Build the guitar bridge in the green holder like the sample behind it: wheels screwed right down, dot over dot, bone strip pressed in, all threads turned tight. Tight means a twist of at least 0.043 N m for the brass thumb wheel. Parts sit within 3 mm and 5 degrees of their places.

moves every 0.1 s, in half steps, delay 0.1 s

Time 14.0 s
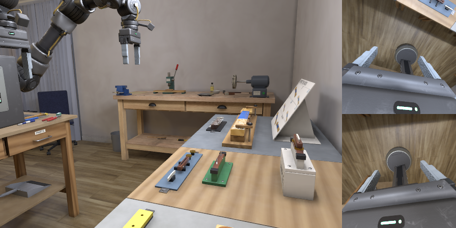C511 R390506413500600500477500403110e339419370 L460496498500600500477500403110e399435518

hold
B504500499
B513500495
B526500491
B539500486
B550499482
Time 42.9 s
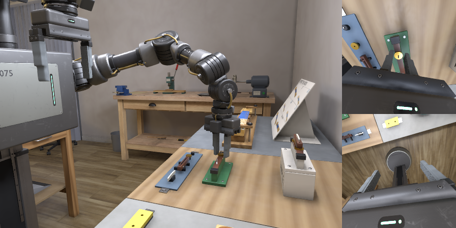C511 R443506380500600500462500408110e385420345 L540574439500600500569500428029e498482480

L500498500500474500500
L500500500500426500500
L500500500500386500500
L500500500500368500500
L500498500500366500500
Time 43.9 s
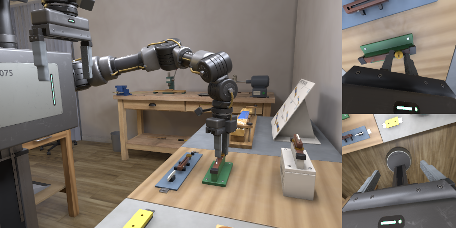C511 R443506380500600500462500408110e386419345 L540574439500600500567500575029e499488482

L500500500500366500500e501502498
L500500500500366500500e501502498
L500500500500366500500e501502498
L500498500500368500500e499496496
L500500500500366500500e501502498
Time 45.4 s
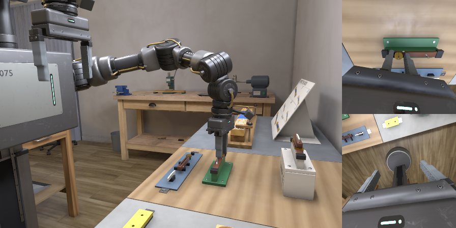C511 R443506380500600500462500408110e385419345 L540574439500600500452500412029e499488482

L500502500500442500500
hold
hold
hold
L499498502500500500488
hold
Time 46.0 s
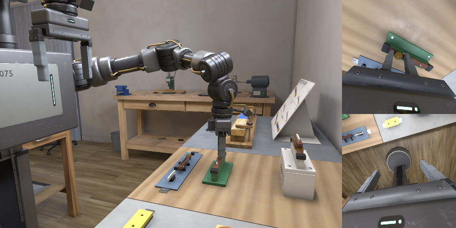C511 R443506380500600500462500408110e385420345 L540574439500600501488501401029e499489482

hold
hold
L501500498500508500500
L501500498498550499495
L501500498498598499500
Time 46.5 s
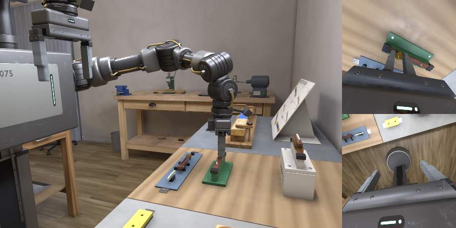C511 R443506380500600500462500408110e385420345 L540574439500600501484501401021e499489482

L501500498500628500500e494472494
L500500500500632500500
L500500500500634500500e496480494
L500500500500632500500e498494499
L500500500500634500500
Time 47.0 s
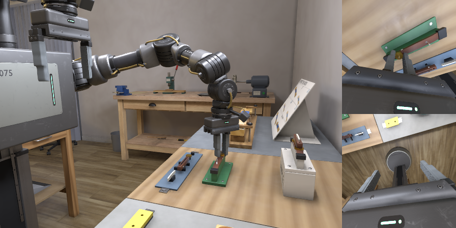C511 R443506380500600500462500408110e386419345 L540574439500600500406500465021e498484481

L502500501500634500500e499498497
L502500501501634498500e501500498
L502500501501634498500e502506501
L503500499500632500500e500502500
L503500499500632500500e500500500
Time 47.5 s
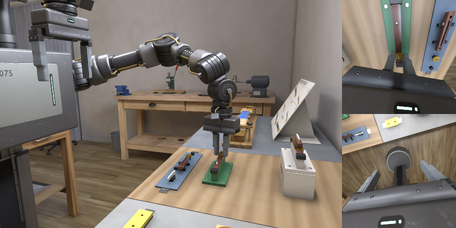C511 R443506380500600500462500408110e385420345 L539574439500600500428500569021e498484481

L503500499500634500500e500500500
L504500499499634497500e501502503
L504500499498634499500e499498502
L503500499498634499500e499498502
L503500499500634500500e500502500
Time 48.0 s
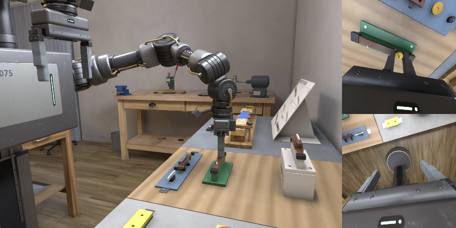C511 R443506380500600500462500408110e386420345 L539574439499600500531500595021e498484481

L503500499501632498500
L501500498498634499500e500498500
L501500498498634499500e501502503
L501500498500634500500e501506503
L501500498500632500500e501502498
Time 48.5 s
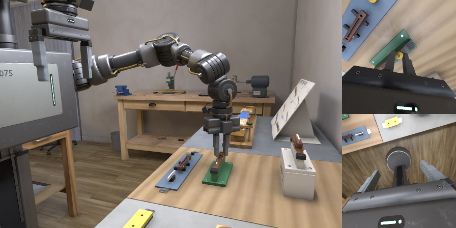C511 R443506380500600500462500408110e385420345 L539574439500600500599500513021e498483481

L503500499500634500500e499498497
L503500499500626500500
L503500499500586500500
hold
hold
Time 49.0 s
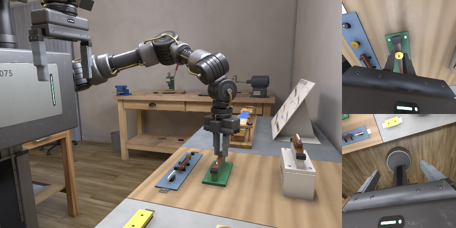C511 R443506380500600500462500408110e385420345 L539574439500600500570500428021e498482480

hold
L503500499500500500510
L503500499500500500508
hold
hold
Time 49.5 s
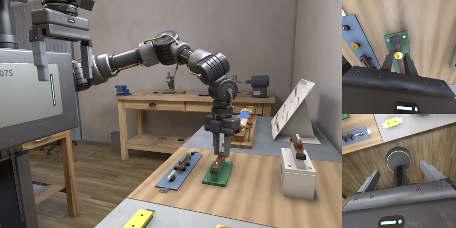C511 R443506380500600500462500408110e385420345 L540574439500600500569500427029e497482480

L499498502500490500500
L499498502500448500500
L500500500500404500500
L498502499500374500500
L500500500500368500500
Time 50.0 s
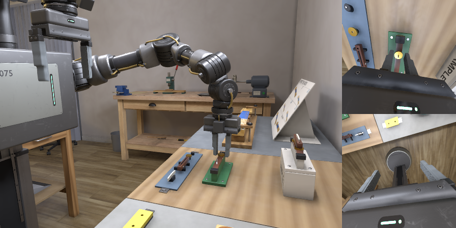C511 R443506380500600500462500408110e385420345 L540574439499600500592501462029e498484481

L500500500500366500500
L500498500501366498500e502510505
L500500500501366498500e500498500
L500498500500368500500e499492497
L498500499500368500500
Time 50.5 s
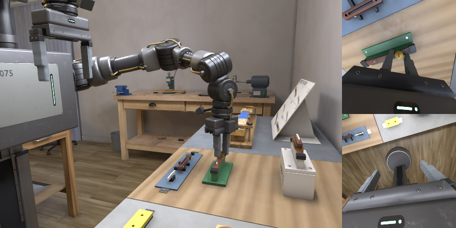C511 R443506380500600500462500408110e385420345 L540574439500600500574500567029e499488482

L500500500500366500500e500500500
L500502500500366500500e500500500
L500498500500366500500e498492499
L498498499500368500500e500500500
L500498500500366500500e499498502
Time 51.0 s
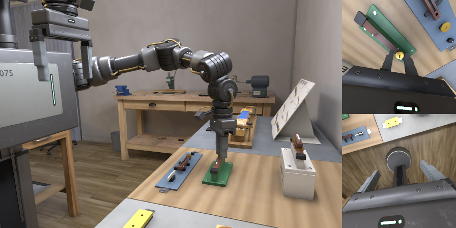C511 R443506380500600500462500408110e386419345 L540574439500600500472500596029e499488482

L500500500500366500500e501502498
L499500502500366500500e501502498
L500500500500366500500e500502500
L500500500500366500500e501502498
L500500500500366500500e501502498
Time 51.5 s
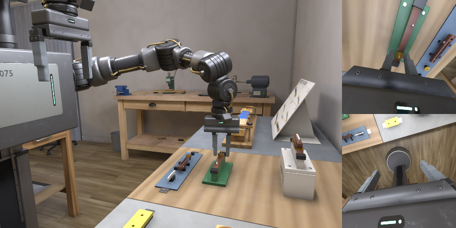C511 R443506380500600500462500408110e385420345 L540574439500600500401500516029e499488482

L498500499500368500500e499496497
L500500500500366500500e498496499
L500498500500366500500e500500500
L499500502500366500500e501500498
L500500500500374500500
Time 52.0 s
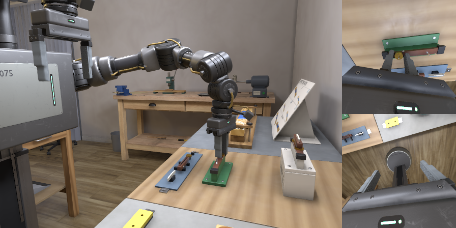C511 R443506380500600500462500408110e385420345 L540574439500600500443500418029e499488482

L500500500500416500500
hold
hold
hold
L498500499500500500488
hold
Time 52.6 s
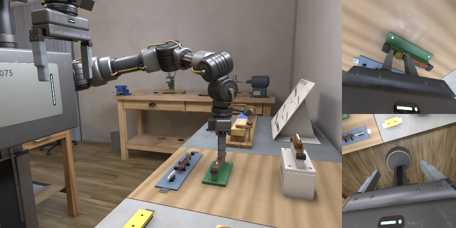C511 R443506380500600500462500408110e386419345 L540574439500600500488500401029e499489482

hold
hold
hold
hold
L501500498500508500495
L501500498498550499500
